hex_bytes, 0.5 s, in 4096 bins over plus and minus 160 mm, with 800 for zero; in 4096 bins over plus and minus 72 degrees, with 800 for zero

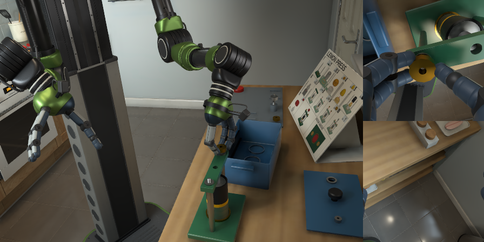R -287 374 621, 29 71 -64, -68 -32 -66, 126, tips 0 -75 146, 12 74 147, -12 74 147. L 61 503 775, 1 100 0, -64 1 -76, 20, tips 0 20 144, 12 -17 146, -12 -18 146. Base. Camera 707, -4 47 88, 100 9 0

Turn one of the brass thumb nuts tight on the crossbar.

8028018068008008000008008008008008008008008008007ED7FD7FC7FE7F8C00CA68008C183D800748832800752830800800800
